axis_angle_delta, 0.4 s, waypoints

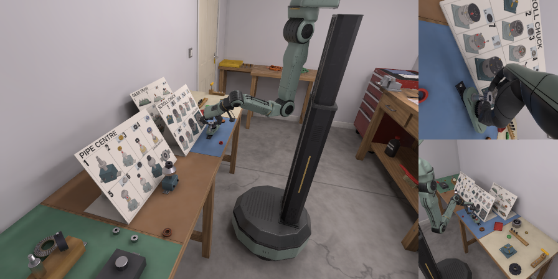R 473 155 78, 18 -50 -85, 96 28 3, 18, tips 22 30 129, 23 81 131, 8 54 76, -13 52 67. Base. Camera 95 1312 654, 28 -83 -49, -94 -33 3

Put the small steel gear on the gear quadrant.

position: -0.1 0.3 -0.6; rotation: 0.02 0.00 -1.00 5.0; gripper: 0.4; thumb: 0.0 0.9 -0.3; index: 0.2 -1.0 -0.4; middle: 0.0 0.0 0.0; ring: 0.0 0.0 0.0
